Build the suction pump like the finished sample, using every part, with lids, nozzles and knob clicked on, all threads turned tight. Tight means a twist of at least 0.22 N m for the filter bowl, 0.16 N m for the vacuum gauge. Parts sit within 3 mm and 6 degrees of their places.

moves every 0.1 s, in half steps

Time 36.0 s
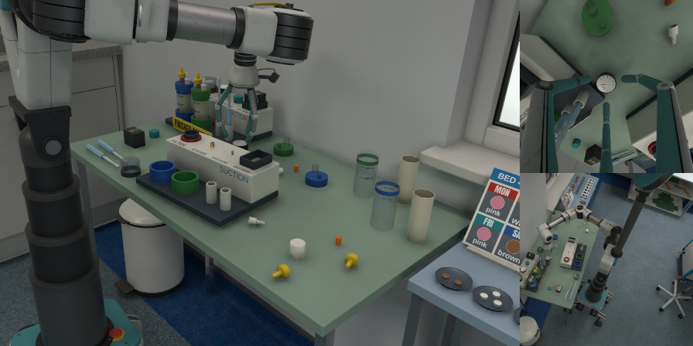C526 R493637581496600504453501412067t500460700i534520699m465520700e515550493

hold
hold
R497514502t500501500i500499500
R497530502
R494544502
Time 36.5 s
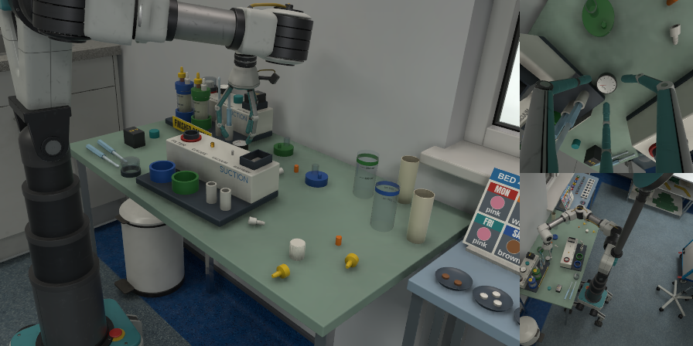C526 R493638582496600504453502412067t500460700i535520699m465520700e515551493

R494546502
R494534502
hold
hold
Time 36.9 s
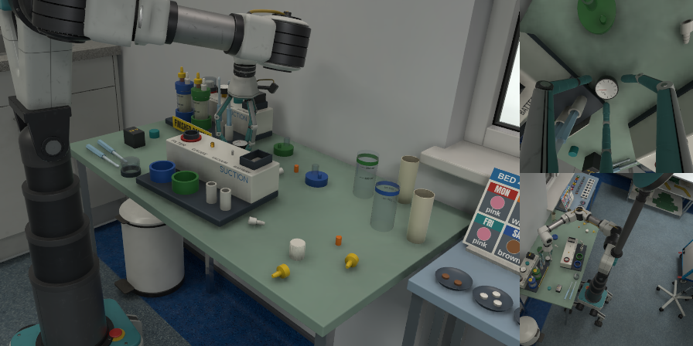C526 R493644582496600504453502412067t500461700i535520699m465520700e514554494

hold
hold
Rt500503500i497499500m503498500
Rt500506500i496498500m505497500
Ri496498500
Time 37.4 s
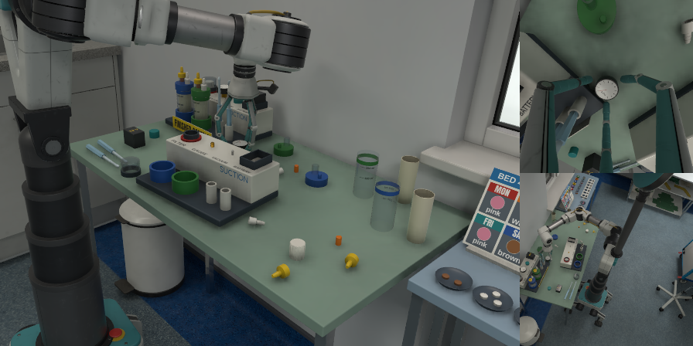C526 R493645582496600504453502412061t500464700i532519700m468519700e514554494

Rt500506500i496498500m505497500
Rt500506500i496498500m505497500
Rt500506500i496498500m505497500
Rt500506500i496497500m505497500
